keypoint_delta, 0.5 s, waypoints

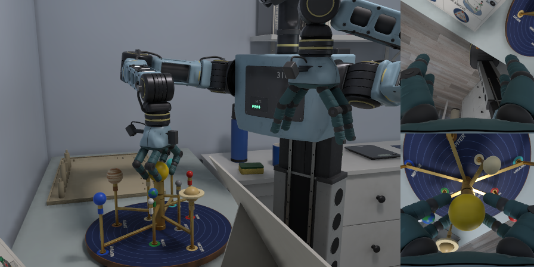R -102 300 891, 0 100 0, 47 0 88, 41, tips 19 -29 113, 19 29 113, -19 29 113, -19 -29 113. L 205 142 697, 0 100 0, -70 0 71, 112, tips 19 66 131, 19 -66 131, -19 -66 131, -19 66 131. Base. Camera 448, 0 21 98, 100 0 0

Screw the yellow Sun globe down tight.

R500500500534501498466500503t500500500i500500500m500500500r500500500 L500500500 B500500500
